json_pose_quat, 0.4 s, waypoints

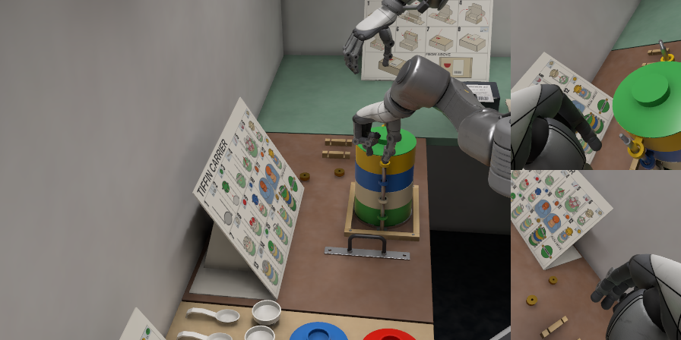R 607 -286 264, 0 0 -100, 90 43 0, 71, tips 12 8 134, 25 95 135, 7 95 135, -11 95 131. L 572 119 237, 0 0 -100, -80 61 0, 15, tips 15 -28 134, 16 -71 136, 7 -47 80, -11 -43 71. Base. Camera 539 1319 950, 21 -82 -53, -98 -20 -7
{"right": {"position": [0.607, -0.286, 0.264], "rotation": [0.001, -0.534, -0.845, -0.001], "gripper": 0.071, "thumb": [0.012, 0.008, 0.134], "index": [0.025, 0.095, 0.135], "middle": [0.007, 0.095, 0.135], "ring": [-0.011, 0.095, 0.131]}, "left": {"position": [0.572, 0.119, 0.237], "rotation": [0.001, -0.444, 0.896, 0.000], "gripper": 0.015, "thumb": [0.015, -0.028, 0.134], "index": [0.016, -0.071, 0.136], "middle": [0.007, -0.047, 0.080], "ring": [-0.011, -0.043, 0.071]}, "base": [0.000, 0.000, 0.000]}

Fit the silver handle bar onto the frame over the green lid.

{"right": {"thumb": [0.012, 0.007, 0.134], "ring": [-0.011, 0.096, 0.131]}, "left": {"position": [0.579, 0.145, 0.178], "rotation": [-0.002, -0.239, 0.971, 0.000], "gripper": 0.013, "thumb": [0.015, -0.030, 0.134], "index": [0.016, -0.071, 0.135], "middle": [0.007, -0.048, 0.081], "ring": [-0.012, -0.043, 0.071]}}
